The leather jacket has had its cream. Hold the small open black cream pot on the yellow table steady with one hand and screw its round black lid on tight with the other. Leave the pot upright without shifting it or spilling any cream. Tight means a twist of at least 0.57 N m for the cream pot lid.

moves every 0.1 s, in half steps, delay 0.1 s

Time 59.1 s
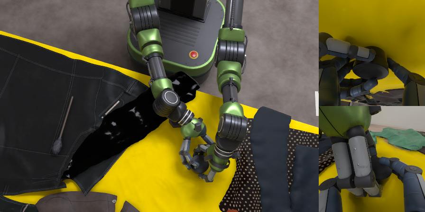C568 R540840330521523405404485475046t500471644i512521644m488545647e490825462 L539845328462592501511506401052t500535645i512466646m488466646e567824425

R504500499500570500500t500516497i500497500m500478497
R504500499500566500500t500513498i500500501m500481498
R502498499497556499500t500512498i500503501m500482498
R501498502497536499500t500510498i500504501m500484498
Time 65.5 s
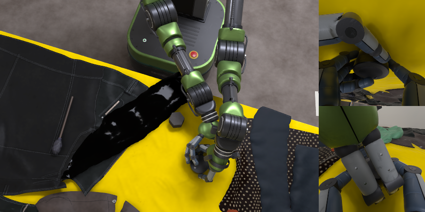C568 R541840329473522406404485524050t500468645i512523645m488547647e505820465 L539845328462592501511505401052t500536645i512467646m488466646e567824425

R495498504502486499500t500496500i500505500m500504500
R494498507502470499500t500489500i500516501m500508500
R492498507500452500500i500516502m500505500
R493498509497436499500i500514502m500501500
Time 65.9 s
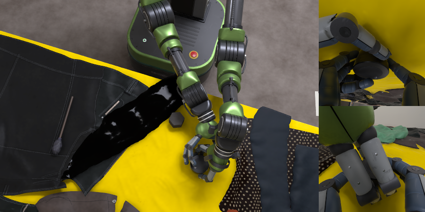C568 R540840329486524404402484510068t500460645i512535646m488553647e501826466 L539845328462592501511505401052t500536645i512467646m488466646e567824425

R493494509497430499500m500496500
R493492509497432497500t500498501m500494500
R492488507497446497500t500509501i500490500m500493500
Rt500512501i500488500m500489500
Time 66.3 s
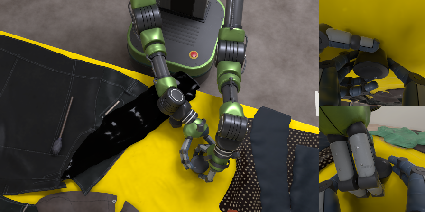C568 R540840330520523405404485476072t500456645i512542647m488549647e493827464 L539845328462592501511505401052t500536645i512467646m488466646e567824425

R498494505t500512500i500488500m500488500
Rt500505500i500494500m500494500
Ri500499500m500499500
Rt500509497i500494498m500493499
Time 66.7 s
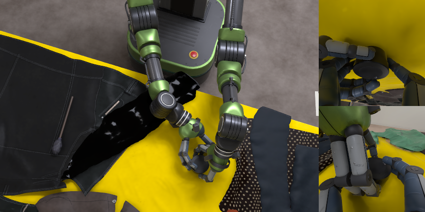C568 R540840330529522407407485467053t500467646i512530647m488545647e489823461 L539845328462592501511505401052t500536645i512467646m488466646e567824425

Rt500518495i500488497m500485499
Rt500523492i500483495m500479497
Rm500478497
Rt500521494i500491498m500474497
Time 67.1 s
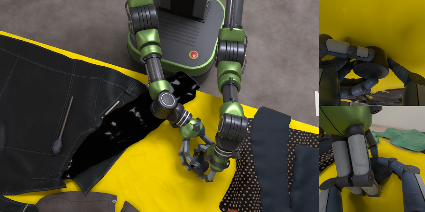C568 R540840330529522407407485467043t500472644i512517644m488546647e489822461 L539845328462592501511505401052t500536645i512467646m488466646e567824425

Rt500519494i500496499m500473496
Rt500519495
hold
hold
